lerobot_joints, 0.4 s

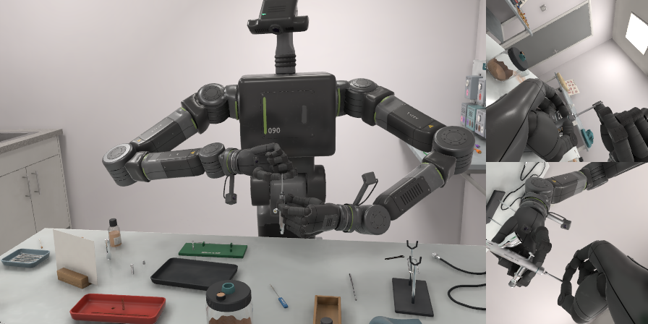R joints 45 52 -63 130 -6 -13 -17, 443 -31 235, 94 34 0, -34 94 9, 0, tips 18 38 107, 20 51 108, 6 44 65, -10 42 58, -22 41 52. L joints 67 36 -101 92 -132 -36 -62, 436 -46 177, -37 -90 24, -93 38 0, 0, tips 18 -35 106, 19 -55 108, 7 -45 62, -11 -43 55, -23 -42 51. Torso joints 370. Base. Camera 1377 -72 502, -97 -5 -24, -4 100 -4
{"right_j1.pos": 45.5, "right_j2.pos": 52.0, "right_j3.pos": -63.0, "right_j4.pos": 129.6, "right_j5.pos": -6.3, "right_j6.pos": -13.2, "right_j7.pos": -17.5, "right_grip.pos": 0, "right_thumb_x.pos": 17.8, "right_thumb_y.pos": 38.3, "right_thumb_z.pos": 106.5, "right_index_x.pos": 20.1, "right_index_y.pos": 51.2, "right_index_z.pos": 108.3, "right_middle_x.pos": 6.4, "right_middle_y.pos": 44.2, "right_middle_z.pos": 64.8, "right_ring_x.pos": -10.3, "right_ring_y.pos": 41.7, "right_ring_z.pos": 57.5, "right_little_x.pos": -21.6, "right_little_y.pos": 41.0, "right_little_z.pos": 52.4, "left_j1.pos": 67.0, "left_j2.pos": 36.3, "left_j3.pos": -100.5, "left_j4.pos": 92.4, "left_j5.pos": -132.2, "left_j6.pos": -35.9, "left_j7.pos": -61.8, "left_grip.pos": 0, "left_thumb_x.pos": 18.0, "left_thumb_y.pos": -35.4, "left_thumb_z.pos": 105.8, "left_index_x.pos": 18.7, "left_index_y.pos": -54.9, "left_index_z.pos": 107.6, "left_middle_x.pos": 6.6, "left_middle_y.pos": -45.4, "left_middle_z.pos": 62.4, "left_ring_x.pos": -10.6, "left_ring_y.pos": -43.3, "left_ring_z.pos": 55.3, "left_little_x.pos": -22.5, "left_little_y.pos": -42.4, "left_little_z.pos": 50.9, "t1.pos": 369.7, "forward.pos": 0.0, "left.pos": 0.0, "turn_left.pos": 0.0}

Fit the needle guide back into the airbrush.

{"right_j1.pos": 44.2, "right_j2.pos": 51.8, "right_j3.pos": -62.7, "right_j4.pos": 128.8, "right_j5.pos": -7.1, "right_j6.pos": -11.9, "right_j7.pos": -17.6, "right_grip.pos": 0, "right_thumb_x.pos": 18.4, "right_thumb_y.pos": 41.9, "right_thumb_z.pos": 104.6, "right_index_x.pos": 20.4, "right_index_y.pos": 47.2, "right_index_z.pos": 106.0, "right_middle_x.pos": 6.4, "right_middle_y.pos": 44.2, "right_middle_z.pos": 65.1, "right_ring_x.pos": -10.5, "right_ring_y.pos": 41.9, "right_ring_z.pos": 57.2, "right_little_x.pos": -21.2, "right_little_y.pos": 41.0, "right_little_z.pos": 52.4, "left_j1.pos": 67.0, "left_j2.pos": 36.3, "left_j3.pos": -100.5, "left_j4.pos": 92.4, "left_j5.pos": -132.2, "left_j6.pos": -35.8, "left_j7.pos": -61.8, "left_grip.pos": 0, "left_thumb_x.pos": 20.8, "left_thumb_y.pos": -55.6, "left_thumb_z.pos": 93.7, "left_index_x.pos": 23.9, "left_index_y.pos": -34.9, "left_index_z.pos": 89.8, "left_middle_x.pos": 6.6, "left_middle_y.pos": -45.4, "left_middle_z.pos": 61.9, "left_ring_x.pos": -10.8, "left_ring_y.pos": -43.5, "left_ring_z.pos": 54.9, "left_little_x.pos": -21.6, "left_little_y.pos": -42.1, "left_little_z.pos": 50.2, "t1.pos": 369.7, "forward.pos": 0.0, "left.pos": 0.0, "turn_left.pos": 0.0}
